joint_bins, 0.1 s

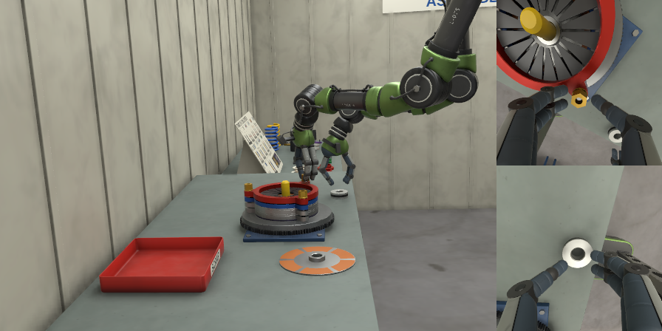R joints 16 -11 95 21 -54 141, 420 -294 61, -8 -2 -100, -96 -25 9, 33, tips 0 -26 145, 12 25 147, -12 25 147. L joints -32 18 72 21 -60 142, 524 -91 129, -3 6 -100, 44 -90 -7, 34, tips 0 27 145, 12 -25 146, -12 -24 146. Torso joints 839. Base. Camera 462 1613 519, 13 -97 -20, -99 -12 -6

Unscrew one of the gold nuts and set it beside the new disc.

128 128 128 128 128 128 69 128 128 128 128 128 128 128 128 128 131 132 122 145 110 86 69 128 128 128 128 128 128 128 128 128 128 128 128 128
